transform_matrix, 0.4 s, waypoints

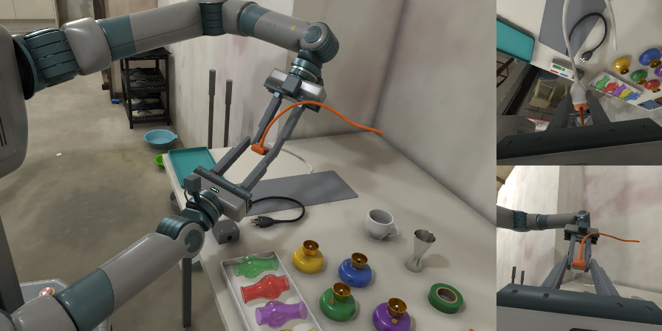R 548 367 208, 7 95 31, 99 -4 -11, 54. L 549 402 199, -11 -60 -79, 99 -3 -12, 37. Camera 901 -348 648, -40 76 -52, 86 50 8
right matrix: 0.090 0.993 0.073 0.548 -0.319 -0.041 0.947 0.367 0.943 -0.108 0.314 0.208; gripper: 0.054
left matrix: -0.046 0.993 -0.109 0.549 0.796 -0.030 -0.605 0.402 -0.604 -0.115 -0.789 0.199; gripper: 0.037

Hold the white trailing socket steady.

right matrix: 0.078 0.991 0.107 0.550 -0.272 -0.082 0.959 0.323 0.959 -0.104 0.263 0.224; gripper: 0.056
left matrix: -0.019 0.996 -0.087 0.540 0.851 -0.030 -0.524 0.458 -0.525 -0.084 -0.847 0.176; gripper: 0.000
